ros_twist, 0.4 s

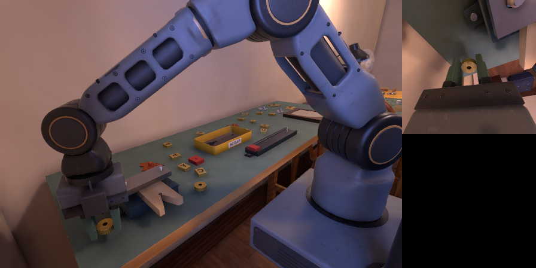R 317 444 40, -1 0 -100, -29 -96 1, 29. Base. Camera -29 500 316, 71 -61 -35, -66 -75 -5

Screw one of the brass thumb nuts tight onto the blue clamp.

twist: {linear: {x: 0.058, y: -0.060, z: 0.125}, angular: {x: 0.01, y: 0.02, z: 1.26}}
gripper: {position: 0.016}
cmd_vel: {linear: {x: 0.000, y: 0.000}, angular: {z: 0.000}}
